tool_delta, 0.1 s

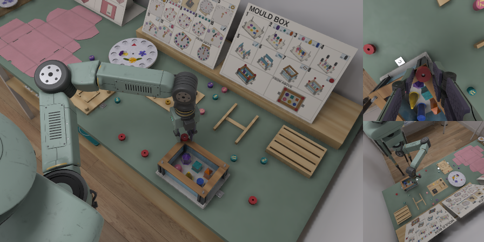R 8 887 575, 0 100 0, 93 0 36, 35. Base. Camera 987, 0 81 58, 100 0 0

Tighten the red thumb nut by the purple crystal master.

R500500500500500446500 B500500500
